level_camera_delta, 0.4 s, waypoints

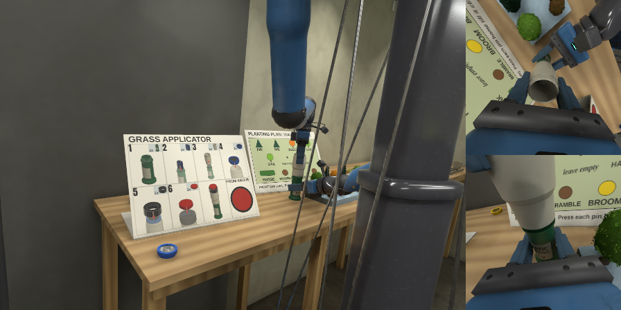R 290 322 1119, -61 30 73, 77 0 64, 43. L 294 202 1114, 0 100 0, -20 0 -98, 53. Base. Camera 372, 1 18 98, 100 -7 0

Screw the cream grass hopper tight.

R500501500500500500491 L500500500499605500490 B500501500
